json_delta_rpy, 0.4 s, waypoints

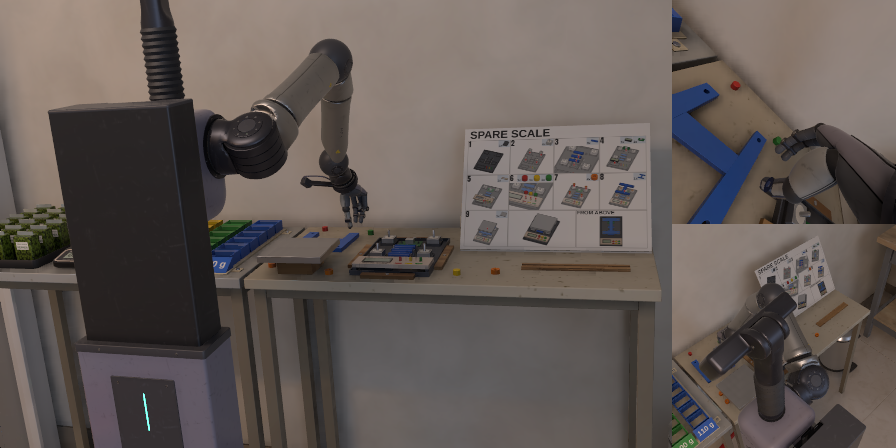R 570 -181 59, 4 -1 -100, 99 -17 4, 33, tips 13 17 105, 20 62 106, 5 62 106, -8 34 55. Base. Camera -1246 -754 550, 92 31 -25, 30 -95 -8

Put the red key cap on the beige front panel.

{"arm": {"position": {"x": 96.6, "y": 101.1, "z": -7.2}, "rotation": {"roll": 0.5, "pitch": 1.3, "yaw": -4.3}, "thumb": {"thumb_x": 0.1, "thumb_y": -0.4, "thumb_z": 0.1}, "index": {"index_x": 0.0, "index_y": -0.1, "index_z": 0.0}, "middle": {"middle_x": 0.0, "middle_y": 0.2, "middle_z": 0.1}, "ring": {"ring_x": 0.0, "ring_y": 0.0, "ring_z": -0.5}}, "base": {"forward": 0.0, "left": -0.1, "turn_left": 0.0}}
